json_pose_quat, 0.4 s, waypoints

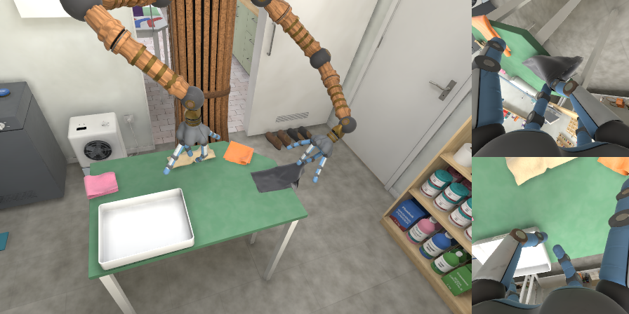R 618 -225 1058, 0 0 -100, 87 50 0, 23, tips 0 -21 179, 146 0 158, 0 21 179, -146 0 158. L 668 311 923, 4 -72 -70, -4 70 -72, 0, tips 0 9 182, 116 0 177, 0 -7 183, -123 0 175. Base. Camera 1398 -402 1860, -64 30 -70, 34 94 9
{"right": {"position": [0.618, -0.225, 1.058], "rotation": [0.002, -0.499, -0.866, -0.001], "gripper": 0.023, "thumb": [0.000, -0.021, 0.179], "index": [0.146, 0.000, 0.158], "middle": [0.000, 0.021, 0.179], "ring": [-0.146, 0.000, 0.158]}, "left": {"position": [0.668, 0.311, 0.923], "rotation": [0.010, -0.025, 0.921, -0.389], "gripper": 0.000, "thumb": [0.000, 0.009, 0.182], "index": [0.116, 0.000, 0.177], "middle": [0.000, -0.007, 0.183], "ring": [-0.123, 0.000, 0.175]}, "base": [0.000, 0.000, 0.000]}

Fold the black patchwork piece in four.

{"right": {"index": [0.146, 0.000, 0.157], "middle": [0.000, 0.022, 0.178]}, "left": {"position": [0.668, 0.334, 0.952], "rotation": [0.006, -0.018, 0.948, -0.318], "thumb": [0.000, -0.012, 0.168], "middle": [0.000, 0.024, 0.163], "ring": [-0.129, 0.000, 0.170]}}
